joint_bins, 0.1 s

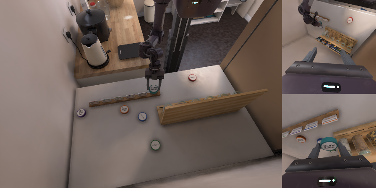R joints 8 4 25 106 -68 -81 55, 525 -334 141, 48 -8 -87, 17 99 0, 59. L joints 151 58 -84 138 -67 34 -152, 333 67 543, 46 -45 -76, -9 83 -54, 80. Torso joints 883. Base. Camera 971 -427 862, -50 1 -87, 10 99 -4

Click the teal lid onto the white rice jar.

141 129 120 117 133 123 127 112 128 128 128 128 128 128 128 185 128 128 128 128
